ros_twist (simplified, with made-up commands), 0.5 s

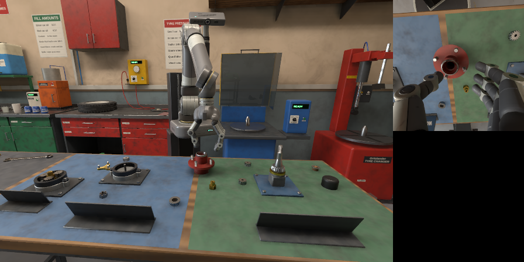R 436 -53 990, 0 1 -100, 53 85 1, 70, tips 0 -47 176, 30 46 178, 0 46 178, -30 46 178. Base. Camera 1141 -370 1261, -90 34 -26, 36 93 -1

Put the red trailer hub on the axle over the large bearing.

twist: {linear: {x: -0.034, y: -0.036, z: -0.010}, angular: {x: -0.01, y: 0.00, z: 0.00}}
gripper: {position: 0.070}
thumb: {thumb_x: 0.000, thumb_y: 0.000, thumb_z: 0.000}
index: {index_x: 0.000, index_y: 0.000, index_z: 0.000}
middle: {middle_x: 0.000, middle_y: 0.000, middle_z: 0.000}
ring: {ring_x: 0.000, ring_y: 0.000, ring_z: 0.000}
cmd_vel: {linear: {x: 0.000, y: 0.000}, angular: {z: 0.000}}
